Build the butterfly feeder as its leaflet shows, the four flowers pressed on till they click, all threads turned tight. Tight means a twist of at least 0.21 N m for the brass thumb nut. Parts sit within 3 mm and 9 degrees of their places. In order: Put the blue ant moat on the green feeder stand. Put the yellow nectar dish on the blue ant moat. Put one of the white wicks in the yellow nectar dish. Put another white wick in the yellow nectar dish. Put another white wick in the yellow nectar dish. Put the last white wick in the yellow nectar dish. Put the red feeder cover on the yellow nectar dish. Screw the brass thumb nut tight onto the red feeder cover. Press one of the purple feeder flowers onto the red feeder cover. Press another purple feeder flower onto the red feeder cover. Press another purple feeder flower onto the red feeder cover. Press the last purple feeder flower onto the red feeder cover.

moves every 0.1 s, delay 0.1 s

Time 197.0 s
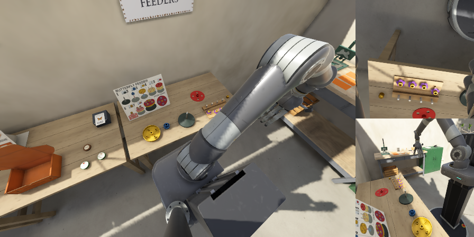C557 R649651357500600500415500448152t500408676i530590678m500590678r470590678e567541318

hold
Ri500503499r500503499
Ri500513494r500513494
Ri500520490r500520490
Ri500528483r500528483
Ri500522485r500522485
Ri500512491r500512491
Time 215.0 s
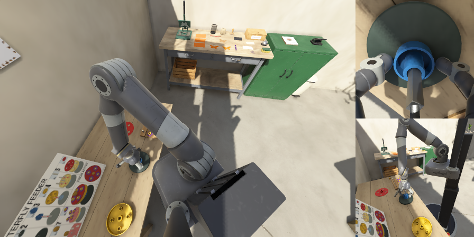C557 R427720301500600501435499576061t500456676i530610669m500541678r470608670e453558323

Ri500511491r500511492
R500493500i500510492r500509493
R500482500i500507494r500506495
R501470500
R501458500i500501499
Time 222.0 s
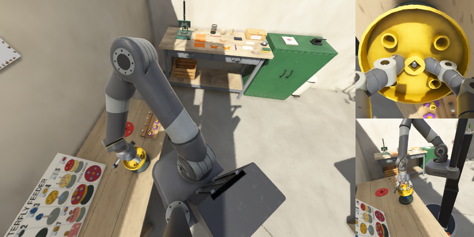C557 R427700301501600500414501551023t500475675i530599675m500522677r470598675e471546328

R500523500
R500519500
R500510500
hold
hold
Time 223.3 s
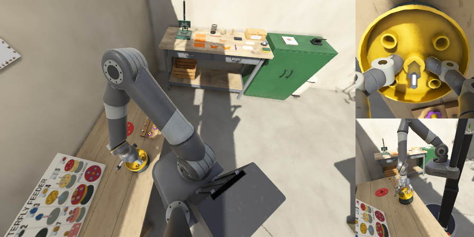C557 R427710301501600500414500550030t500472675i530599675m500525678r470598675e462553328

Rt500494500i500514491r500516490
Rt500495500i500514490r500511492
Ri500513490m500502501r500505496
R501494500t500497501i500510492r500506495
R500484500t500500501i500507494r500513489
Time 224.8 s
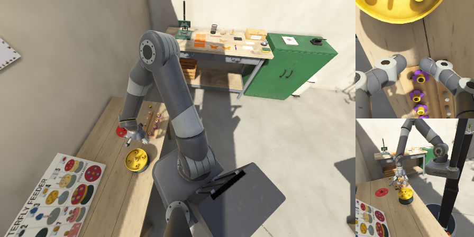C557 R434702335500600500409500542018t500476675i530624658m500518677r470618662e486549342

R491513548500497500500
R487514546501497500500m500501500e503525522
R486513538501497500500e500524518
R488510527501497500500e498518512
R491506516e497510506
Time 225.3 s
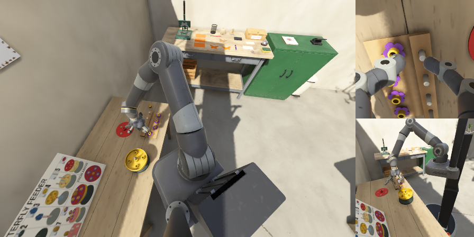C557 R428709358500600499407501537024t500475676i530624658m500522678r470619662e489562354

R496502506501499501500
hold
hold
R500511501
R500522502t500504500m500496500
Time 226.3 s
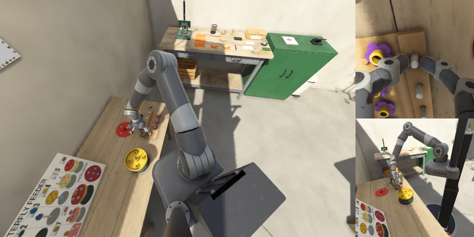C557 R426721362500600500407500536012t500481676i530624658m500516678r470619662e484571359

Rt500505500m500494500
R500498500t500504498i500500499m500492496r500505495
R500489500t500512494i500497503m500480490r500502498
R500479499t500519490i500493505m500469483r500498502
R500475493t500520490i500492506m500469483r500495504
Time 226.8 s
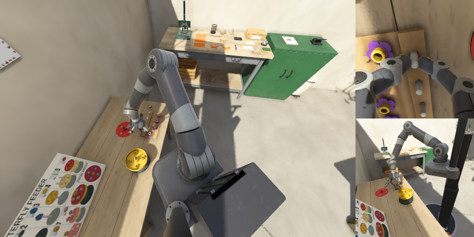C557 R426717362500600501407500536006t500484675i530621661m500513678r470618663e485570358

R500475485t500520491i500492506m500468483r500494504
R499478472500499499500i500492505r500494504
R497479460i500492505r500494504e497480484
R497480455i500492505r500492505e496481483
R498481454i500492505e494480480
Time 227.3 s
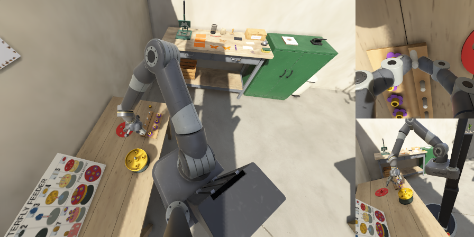C557 R426704347500600501406500535005t500485675i530608669m500513678r470609669e487558351

R498482454499499500500i500492505r500495503
R498483453i500493504r500496502
R498487453
R498492456
R497499464r500497501
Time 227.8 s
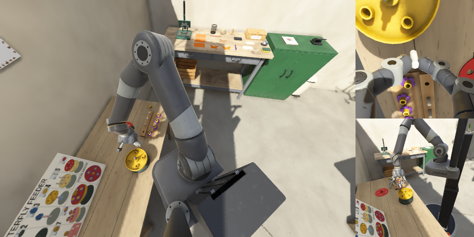C557 R425695321500600501406499534005t500485675i530598675m500513678r470601674e482548339

R499505475499499500500
R500505488i500499500r500497501
Rr500496502
hold
Ri500497501
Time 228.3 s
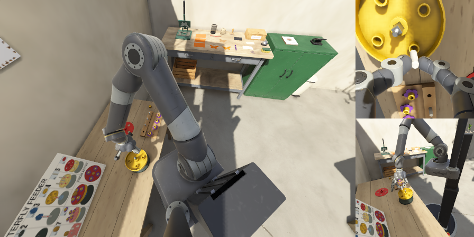C557 R424697312500600500406500533005t500485675i530597675m500513678r470596676e477547334

R500501500
R501509500502500504500
R502516500503500507500t500515494m500475488
R502517499502500505500t500505498i500501500m500491497e487503493
R501514499t500499500m500501500
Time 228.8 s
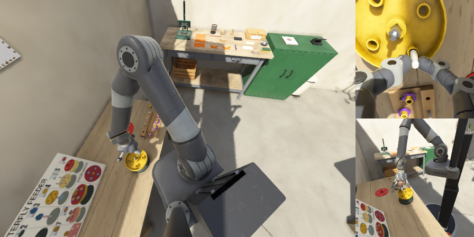C557 R425701312494600503406493533006t500484675i530594676m500513678r470595677e474546332

R500508501t500498500m500502500
R500502500t500497500m500503500
Rt500496500m500503500
Rt500493500i500514492m500506499r500515492
Rt500496501i500517490m500504500r500522487
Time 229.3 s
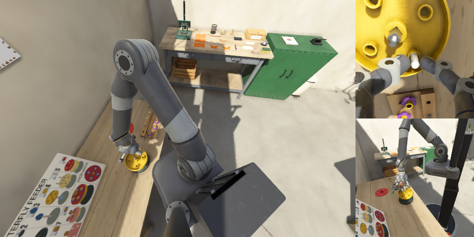C557 R425704312493600503406492533014t500480675i530596676m500518678r470595676e471548331

Rt500497500i500518489m500503500r500522486
R500498500i500516489r500514490
R500488500t500499500i500513490r500510492
R500479502
R501481507500502499500r500504496
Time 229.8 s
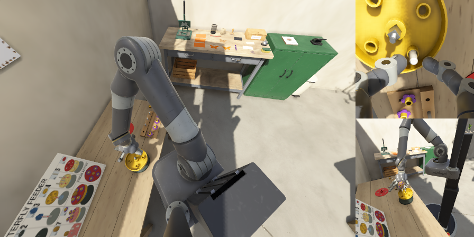C557 R425701312493600503406492533021t500477675i530621660m500521678r470622660e473547331

R502488517499504499500t500499500i500502498m500501500
R501498532499506499500
R503506544499507498500m500501500
R504510548499506498500
R503512550499506499500
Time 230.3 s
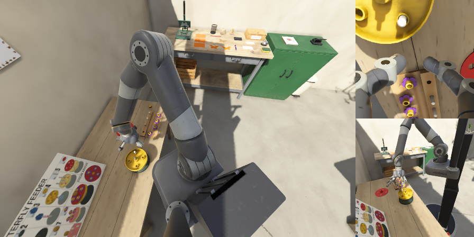C557 R425698326495600503409495541023t500476676i530624657m500522678r470624657e481546337

R503513550500507499500e512519526
R504513551500507499500
R504513551500506499500
R503512550500506499500
R503512549500506499500
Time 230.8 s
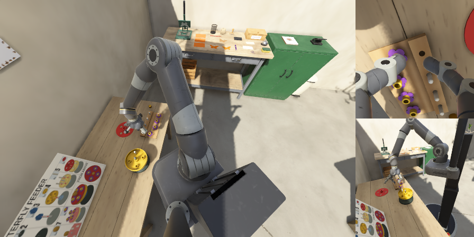C557 R427705356499600501415498553023t500476676i530624657m500522678r470624657e488557351

R504511547500506499500
R503508537500506500500
R502505525500506500500
R501502512
hold
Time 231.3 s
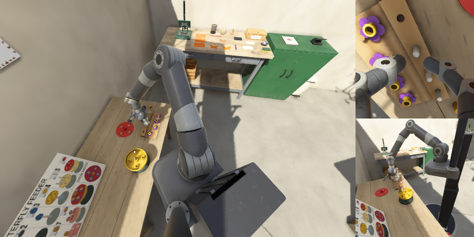C557 R429710376500600500422500562023t500476676i530624657m500522678r470624657e492567359

hold
R500502499
R500511501
R500521502t500504500m500496500e495516508
R500524501m500495500
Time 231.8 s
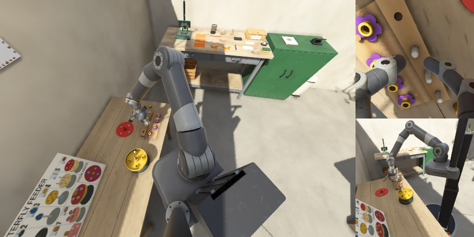C557 R429714377500600500422500562023t500476676i530624657m500522678r470624657e491568360

R500521500t500504500m500495500
R499511500t500504500m500495500
R500503500t500504500m500495500
Rt500504500m500495500
Rt500504500m500495500
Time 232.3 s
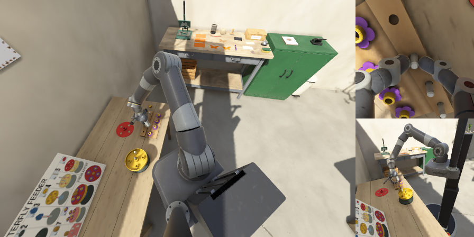C557 R429721377500600500422500562010t500482676i530624657m500515678r470624657e488574362

R500498500t500504499i500499501m500492497r500499501
R500489500t500511495i500494505m500480490r500495504
R499480499t500519491i500493506m500470483r500493506
R497475494t500520490i500492506m500469483r500492506
R493476488500501499500t500520490i500492506m500469483r500492506
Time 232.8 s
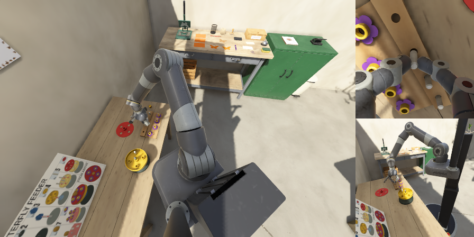C557 R428715377500600500422499562006t500484675i530619662m500512677r470619661e490571361

R486478476t500520491i500492506r500492506
R481480465i500492505r500492505e491484486
R481481460i500492505r500492505
R483483458i500492505r500492505
R485485456499501500500i500492505r500492505
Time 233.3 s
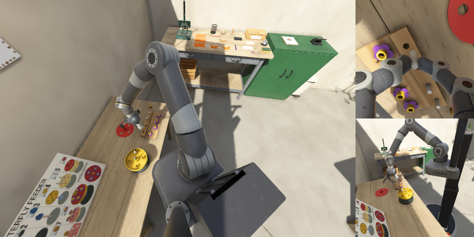C557 R420703360500600501422500563005t500484675i530607670m500513677r470607669e486561353

R488486454i500492505r500492504
R491487453i500493504r500491504
R494488452
R496490452e490488482
R499492452500501500500e491489482
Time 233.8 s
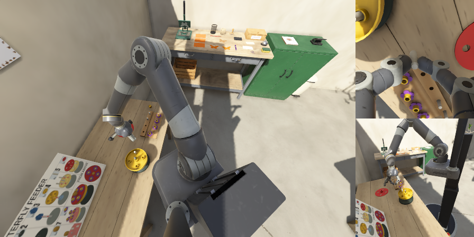C557 R415696334500600501423500563005t500484675i530597676m500513677r470596675e479552342

R502495452
R503498451
R503502452
R502505455
R501507464
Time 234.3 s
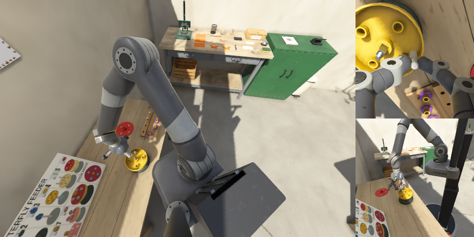C557 R416695307500600501423499564005t500484675i530597676m500513677r470595675e472547330

R500506476499501500500
R499504489
R500501497
hold
hold
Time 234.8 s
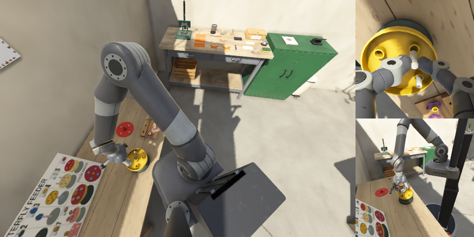C557 R416697298500600500424500565005t500484675i530597676m500513677r470595675e466547324

R500509500503500502500e492502493
R500517499505500504500t500515494m500476488
R500517498504499503500t500505498m500491497
R500514499t500499500m500501500
R500508501t500498500m500502500
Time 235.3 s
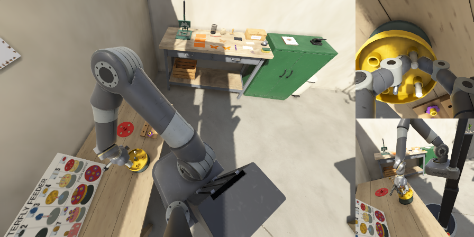C557 R416703298497600505424494564007t500483675i530597676m500513678r470595675e461548320

R500502501t500497500m500503500
Rt500496500m500503500
Rt500494500i500513492m500506499r500513493
Rt500496501i500517490m500505500r500517491
Ri500516490r500521488
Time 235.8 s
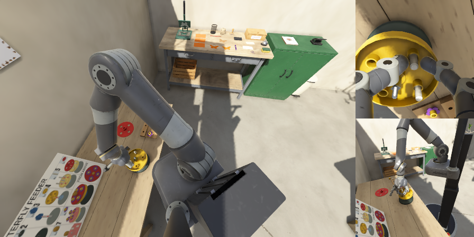C557 R416704298496600506424494564018t500478675i530603673m500519678r470601673e459549319

Ri500516489r500514491
Ri500512491r500512491
R500499500i500509493r500508494
R500490500
R501480501t500499500m500501500r500502498
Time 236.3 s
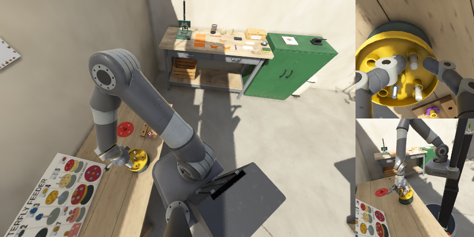C557 R416704297496600506424494564021t500477676i530623658m500521678r470624658e460549319

R502478507500502500500i500501499r500501499
R503480515499503499500m500501500
R504485529499503499500m500501500r500504497
R506490542499504499500r500503497
R508495548499505499500r500501499
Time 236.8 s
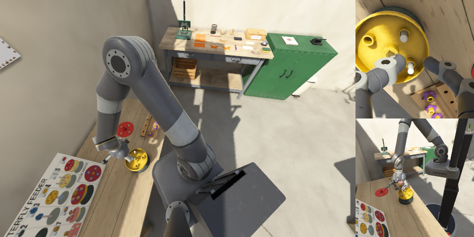C557 R417693307497600505426494567023t500476676i530624657m500522678r470624658e470543322

R509498550499505500500e522503525
R509501550499504500500e520506525
R508503550500504499500e517508523
R508505549500504499500
R508507549499504500500
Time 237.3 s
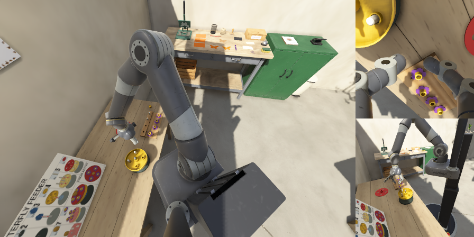C557 R422693335499600504432496573024t500476676i530624657m500523678r470625657e482545336

R508508549500504500500
R509510549500504500500
R508511548500504500500
R508513548500505500500
R508514547500505500500
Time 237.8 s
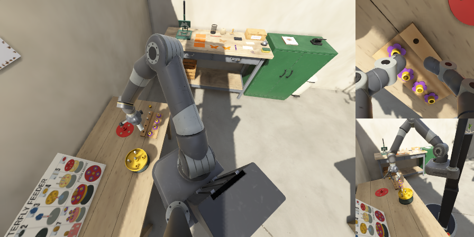C557 R426699362499600502438498579024t500476676i530624657m500523678r470624657e489553348

R508515546500504499500
R508517546500504500500e509525521
R507517544500504500500e509526521
R506514535500504500500e505521515
R504511524500504500500e501515509
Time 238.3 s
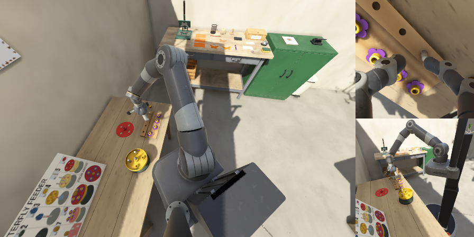C557 R430708387500600500445500583024t500476676i530624657m500523678r470624657e493567359

R502506512
hold
hold
hold
R500511501
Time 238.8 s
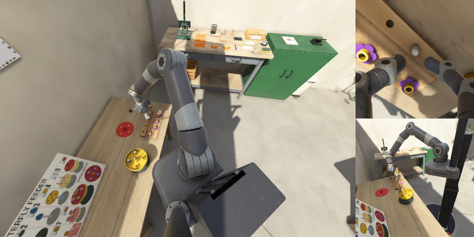C557 R431710392500600500447500585024t500476676i530624657m500523678r470624657e494571362

R500522502t500505500m500496500
R500525501t500506500m500495500
R500521500m500495500
R501512500t500506500m500495500
R500503500t500506500m500495500
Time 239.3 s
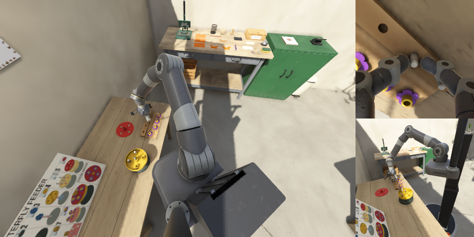C557 R432721393501600500447500585014t500481676i530624657m500518678r470624657e491578365

Rt500506500m500495500
Rt500501499m500498499
R500498500t500508496i500497502m500486494r500497502
R500489500t500516492i500494505m500474487r500494505
R500479498500501500500t500521489i500493506m500468482r500493506
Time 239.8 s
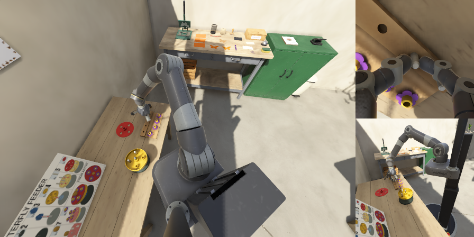C557 R432720392500600500447500585007t500485676i530622659m500515678r470622659e491578364

R501475492i500492506m500469483r500492506
R502478483500502500500i500492506r500492506
R503483470t500520491i500492506m500469484r500492506e504478488
R503485457499502500500i500492505r500492505
R503487451499503500500i500492505r500492505
